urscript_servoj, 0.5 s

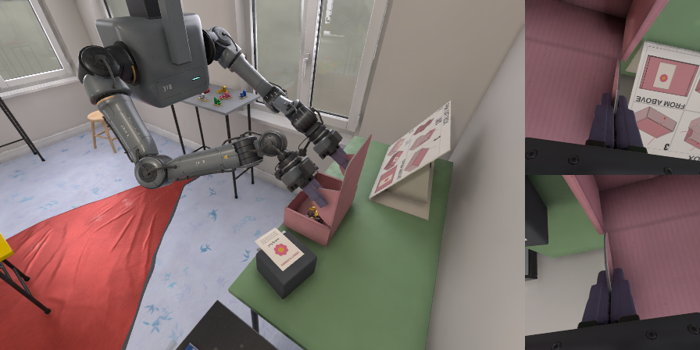R joints 39 11 -41 85 9 -66 35, 722 -93 962, 82 -4 -57, 4 100 0, 6. L joints 44 19 -48 86 -6 -68 58, 718 110 961, 81 6 -58, -8 100 0, 6. Torso joints 396. Base. Camera 871 -564 1420, -47 63 -62, 81 59 -2
servoj([0.6810, 0.1983, -0.7187, 1.4770, 0.1625, -1.1586, 0.6165]) # right
rq_move(238) # right
servoj([0.7706, 0.3314, -0.8324, 1.5078, -0.1045, -1.1861, 1.0195]) # left
rq_move(238) # left
set_torso([0.396])
set_base([0.000, 0.000, 0.0000])

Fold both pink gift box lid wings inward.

servoj([0.6839, 0.3539, -1.0793, 1.5331, 0.6011, -0.9023, 0.6272]) # right
rq_move(254) # right
servoj([0.8983, 0.4967, -1.3756, 1.5677, 0.5054, -1.0104, 1.0012]) # left
rq_move(244) # left
set_base([0.000, 0.000, 0.0003])
